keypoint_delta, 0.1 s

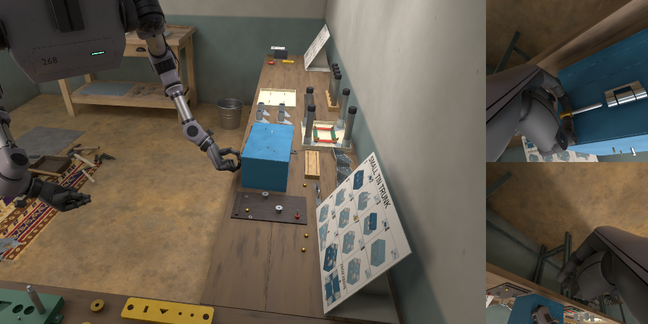R -504 694 838, 98 4 21, -9 96 26, 0, tips 9 45 121, 20 47 125, 5 43 69, -12 41 60, -27 38 55. L -4 716 1092, 98 0 -18, 5 -96 29, 1, tips 16 -35 108, 22 -56 109, 5 -45 63, -12 -43 56, -28 -40 50. Base. Camera 1623, 0 55 84, 100 0 0

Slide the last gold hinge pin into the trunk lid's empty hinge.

R500500500t502501500i500500500m500500501r500500500l500500500 L500500502500504498501495501t501496499i500505497m500500500r500501501l500500500
